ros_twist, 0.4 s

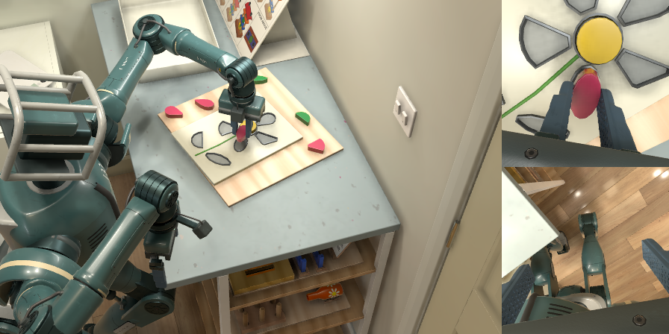R 312 -164 1113, 0 0 -100, 0 -100 0, 110. L 394 364 923, -1 1 -100, 98 -19 -1, 26. Base. Camera 564 -924 2321, -7 64 -77, 99 11 0

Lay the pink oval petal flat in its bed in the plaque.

right_twist: {linear: {x: 0.000, y: 0.000, z: 0.000}, angular: {x: 0.00, y: 0.00, z: 0.00}}
right_gripper: {position: 0.110}
left_twist: {linear: {x: -0.005, y: -0.014, z: -0.007}, angular: {x: -0.01, y: 0.02, z: -0.05}}
left_gripper: {position: 0.000}
cmd_vel: {linear: {x: 0.000, y: 0.000}, angular: {z: 0.000}}
